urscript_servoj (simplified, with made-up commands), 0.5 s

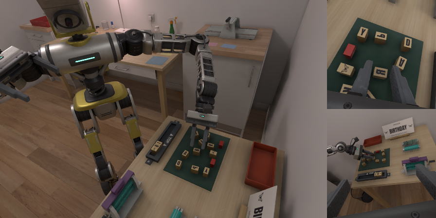R joints 63 60 -13 142 -82 76 36, 330 -123 361, 53 71 -46, 74 -66 -15, 110. L joints 62 74 -77 101 -82 37 -27, 503 291 53, 50 -48 -72, -69 -72 0, 31. Torso joints 379. Base. Camera 885 39 605, -73 25 -64, 39 92 -8
right: servoj([1.0966, 1.0521, -0.2341, 2.4783, -1.4397, 1.3186, 0.6288])
right: rq_move(0)
left: servoj([1.0767, 1.2903, -1.3429, 1.7685, -1.4230, 0.6372, -0.4755])
left: rq_move(184)
set_torso([0.379])
set_base([0.000, 0.000, 0.0000])

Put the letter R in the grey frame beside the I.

left: servoj([1.0537, 1.2763, -1.3515, 1.7556, -1.4339, 0.6093, -0.4817])
set_base([0.000, 0.000, 0.0002])
